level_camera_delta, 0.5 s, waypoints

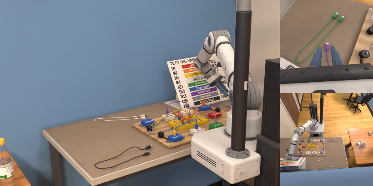R 470 662 2117, 60 74 -31, -49 4 -87, 24. Base. Camera 1576, -1 29 96, 100 3 0

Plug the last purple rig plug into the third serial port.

R508534499497498501500 B500500500
